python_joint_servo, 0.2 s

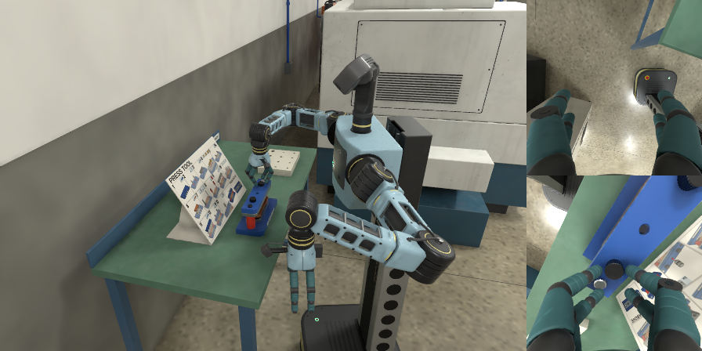R joints 81 58 -79 124 -97 99 -136, 398 -207 1002, 4 -9 -100, 93 37 0, 29, tips 19 -23 131, 19 23 131, -19 23 131, -19 -22 131. L joints 122 109 -99 119 -89 113 -79, 299 481 1081, 0 0 -100, 0 -100 0, 112, tips 19 66 131, 19 -66 131, -19 -66 131, -19 66 131. Torso joints 730. Base. Camera 379 1137 1738, 0 -88 -47, -100 1 -3
right.servo_j([1.406, 1.010, -1.383, 2.170, -1.690, 1.724, -2.377])
right.gripper.move(0.029)
right.move_thumb(0.019, -0.023, 0.131)
right.move_index(0.019, 0.023, 0.131)
right.move_middle(-0.019, 0.023, 0.131)
right.move_ring(-0.019, -0.022, 0.131)
left.servo_j([2.125, 1.907, -1.729, 2.074, -1.550, 1.978, -1.385])
left.gripper.move(0.112)
left.move_thumb(0.019, 0.066, 0.131)
left.move_index(0.019, -0.066, 0.131)
left.move_middle(-0.019, -0.066, 0.131)
left.move_ring(-0.019, 0.066, 0.131)
torso.move(0.730)
base.move(0.000, 0.000, 0.000)

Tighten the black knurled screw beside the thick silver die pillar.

right.servo_j([1.403, 1.015, -1.387, 2.180, -1.722, 1.685, -2.818])
right.move_thumb(0.018, -0.022, 0.131)
right.move_index(0.019, 0.023, 0.132)
